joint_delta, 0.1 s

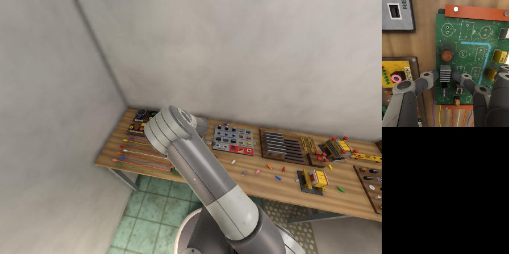R joints -75 59 -38 108 48 45 154, 420 347 51, -3 -1 -100, -98 -22 3, 30, tips 0 -28 176, 30 121 160, 0 25 178, -30 125 157. Torso joints 869. Base. Head 26 53. Camera 6 189 930, 53 26 -80, 44 -90 0

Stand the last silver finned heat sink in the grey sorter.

R500500500500500500500499t500502500i500503498m500498500r500500500 B500500500 E499500
